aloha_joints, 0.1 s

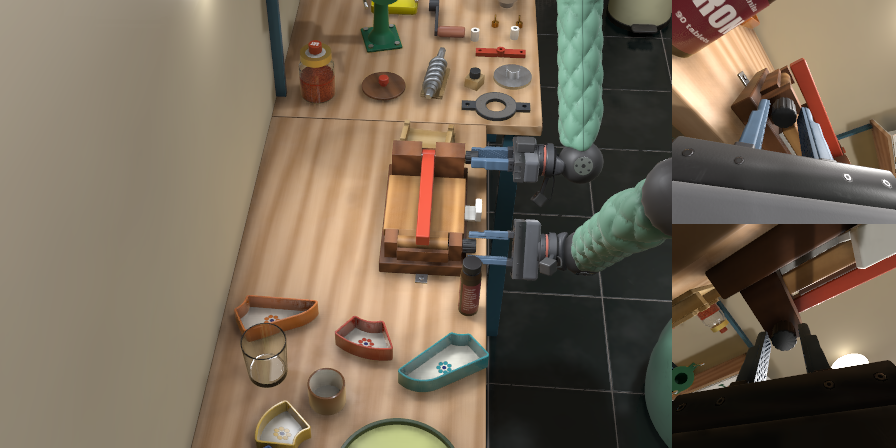R joints 119 0 -144 119 -164 95 163, 767 46 92, 100 0 0, 0 97 23, 34. L joints -61 147 20 127 -17 -88 -164, 768 261 55, 100 0 1, 0 -64 77, 34. Torso joints 536. Base. Camera 840 1535 1420, 10 -69 -72, -99 -11 -4
[-1.066, 2.559, 0.354, 2.217, -0.296, -1.528, -2.864, 0.31, 2.077, 0.004, -2.515, 2.084, -2.861, 1.663, 2.839, 0.31, 0.536, 0.000, 0.000, 0.000]

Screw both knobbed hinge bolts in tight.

[-1.081, 2.525, 0.384, 2.217, -0.308, -1.513, -2.807, 0.31, 2.089, -0.013, -2.529, 2.083, -2.848, 1.658, 2.767, 0.31, 0.536, 0.000, 0.000, 0.000]
